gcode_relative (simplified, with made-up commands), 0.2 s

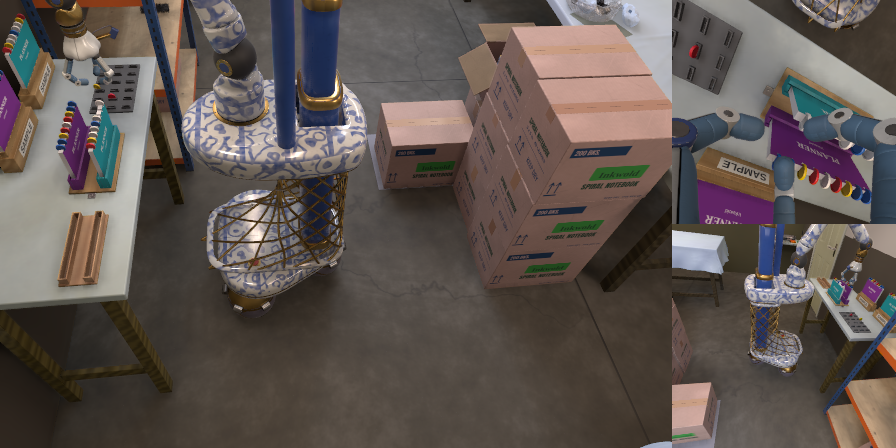R 448 -59 966, -3 3 -100, 2 100 3, 36, tips 0 -26 133, 22 13 133, -22 13 132. Base. Camera -10 1170 1915, -12 -58 -80, -99 13 6

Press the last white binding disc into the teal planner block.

G91 G1 X0.2 Y12.4 Z1.0 A-1.4 B-0.4 C0.8 S36.0
